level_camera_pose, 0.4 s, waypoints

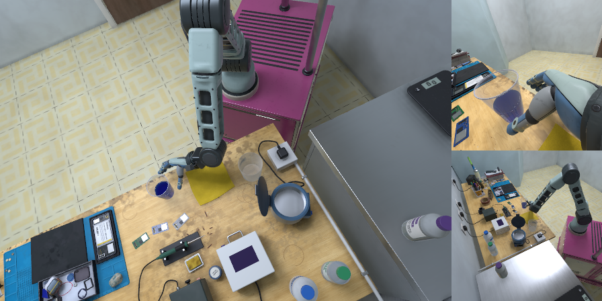R -330 896 291, -50 61 -61, -78 0 63, 81, tips 13 -9 103, 18 88 104, 3 89 105, -11 89 102, -24 86 87. Camera 959, -12 91 40, 99 14 0
R417724323450561439422500563081t500500500i500500500m500500500r500500500l500500500

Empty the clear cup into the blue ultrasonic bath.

R411727315450561439422500563081l500501500
